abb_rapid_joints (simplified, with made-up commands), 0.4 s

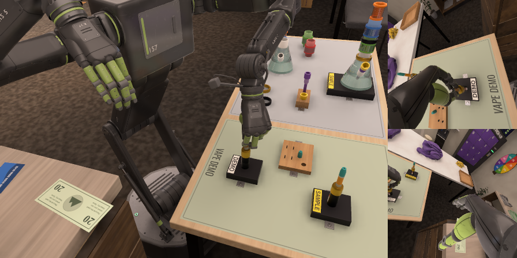R joints 116 85 -69 127 95 -99 43, 340 -338 429, 0 0 -100, 100 0 0, 96, tips 15 -12 123, 21 106 124, 4 106 125, -13 107 122, -28 104 102. L joints 95 17 -109 97 77 -57 48, 450 -19 138, -22 17 -96, -75 60 28, 6, tips 17 -36 124, 24 -56 125, 6 -60 125, -10 -40 58, -21 -40 52. Torso joints 467. Base. Camera 838 -587 738, -57 53 -63, 72 69 -7
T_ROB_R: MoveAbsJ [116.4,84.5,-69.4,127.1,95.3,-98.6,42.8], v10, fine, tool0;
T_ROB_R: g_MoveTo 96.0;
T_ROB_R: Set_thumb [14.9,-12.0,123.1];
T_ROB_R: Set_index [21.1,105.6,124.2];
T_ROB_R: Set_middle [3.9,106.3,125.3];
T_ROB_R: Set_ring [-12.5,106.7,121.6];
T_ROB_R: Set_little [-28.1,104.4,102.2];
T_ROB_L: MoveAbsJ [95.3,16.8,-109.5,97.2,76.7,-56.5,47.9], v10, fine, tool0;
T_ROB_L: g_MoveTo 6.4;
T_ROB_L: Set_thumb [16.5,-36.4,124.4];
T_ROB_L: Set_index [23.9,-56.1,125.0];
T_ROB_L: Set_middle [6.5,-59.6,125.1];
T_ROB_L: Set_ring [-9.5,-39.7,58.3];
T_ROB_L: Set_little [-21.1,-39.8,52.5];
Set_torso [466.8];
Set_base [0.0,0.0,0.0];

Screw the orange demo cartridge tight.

T_ROB_R: MoveAbsJ [116.3,84.5,-69.5,127.1,95.2,-98.4,42.8], v10, fine, tool0;
T_ROB_L: MoveAbsJ [90.6,17.3,-103.8,88.8,95.8,-55.6,-14.2], v100, fine, tool0;
T_ROB_L: g_MoveTo 0.0;
T_ROB_L: Set_thumb [16.3,-52.0,119.0];
T_ROB_L: Set_index [22.5,-50.8,123.4];
T_ROB_L: Set_middle [6.1,-51.8,121.7];
T_ROB_L: Set_ring [-10.5,-41.4,56.6];
T_ROB_L: Set_little [-21.3,-41.5,50.8];
Set_base [0.1,0.1,0.0];
